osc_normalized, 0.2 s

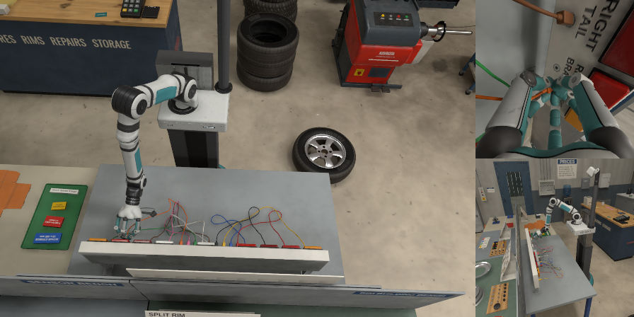R 650 -194 1020, 83 -12 -55, 35 -65 67, 4, tips 0 -16 145, 7 -7 139, 4 3 138, -5 8 140, -14 3 143. Base. Camera 1099 261 2393, -55 1 -84, -4 100 4

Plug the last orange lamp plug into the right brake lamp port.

[0.037, -0.004, -0.019, 0.000, -0.004, -0.008, 0.92, 0.000, 0.000, 0.000, 0.000, 0.000, 0.000, 0.000, 0.000, 0.000, 0.000, 0.000, 0.000, 0.000, 0.000, 0.000, 0.000, 0.000, 0.000]
